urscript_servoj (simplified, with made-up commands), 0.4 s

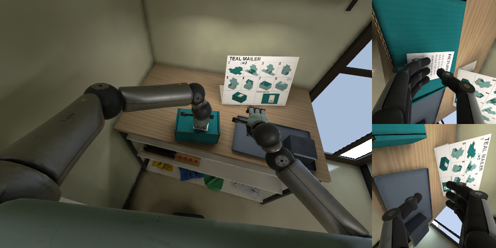R joints 5 37 -31 122 14 -72 40, 581 -245 1052, 75 -12 -65, 64 -11 76, 50, tips 0 -35 145, 23 33 146, 0 33 147, -23 33 146. L joints 71 10 -95 76 -59 -40 -39, 630 -26 961, 47 -5 -88, 88 -8 47, 13, tips 0 15 145, 23 -16 148, 0 -16 148, -23 -16 148. Torso joints 904. Base. Head 6 54. Camera 129 5 1620, 57 6 -82, 10 -99 0
right: servoj([0.0954, 0.6474, -0.5462, 2.1373, 0.2507, -1.2599, 0.6930])
right: rq_move(155)
right: set_thumb([0.000, -0.035, 0.145])
right: set_index([0.023, 0.033, 0.146])
right: set_middle([0.000, 0.033, 0.147])
right: set_ring([-0.023, 0.033, 0.146])
left: servoj([1.2438, 0.1677, -1.6538, 1.3323, -1.0358, -0.6927, -0.6747])
left: rq_move(229)
left: set_thumb([0.000, 0.015, 0.145])
left: set_index([0.023, -0.016, 0.148])
left: set_middle([0.000, -0.016, 0.148])
left: set_ring([-0.023, -0.016, 0.148])
set_torso([0.904])
set_base([0.000, 0.000, 0.0000])
set_head([0.1004, 0.9508])

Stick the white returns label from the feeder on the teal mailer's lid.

right: servoj([0.0952, 0.6454, -0.5447, 2.1347, 0.2487, -1.2585, 0.6928])
right: rq_move(154)
left: servoj([1.2169, 0.1872, -1.6673, 1.3919, -1.0335, -0.7339, -0.6421])
left: rq_move(235)
left: set_index([0.023, -0.014, 0.147])
left: set_middle([0.000, -0.013, 0.147])
left: set_ring([-0.023, -0.014, 0.147])
set_base([0.000, 0.000, 0.0001])
set_head([0.0977, 0.9495])
